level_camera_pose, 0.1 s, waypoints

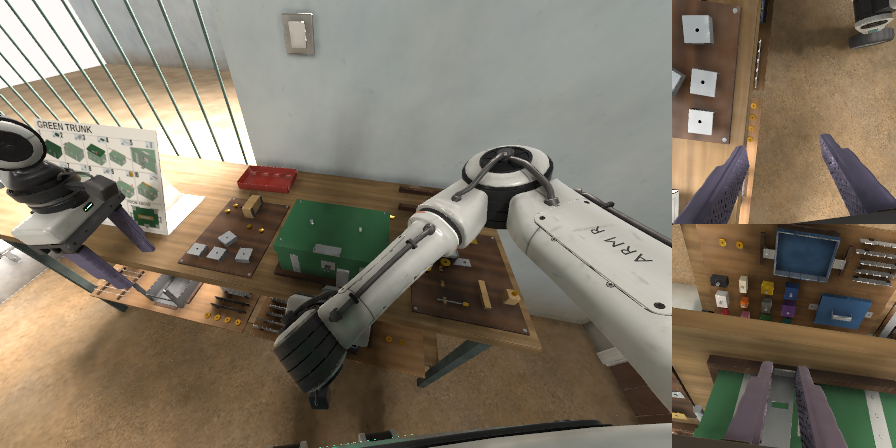R 9 468 225, 14 79 59, -98 1 22, 24. L -407 381 258, 0 100 0, 6 0 -100, 76. Base. Head -6 46. Camera 1322, 0 72 70, 100 0 0
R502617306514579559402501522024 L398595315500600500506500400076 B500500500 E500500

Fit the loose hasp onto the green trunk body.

R493619317515571569402500521000 L398595314500600500506500400076 E501500
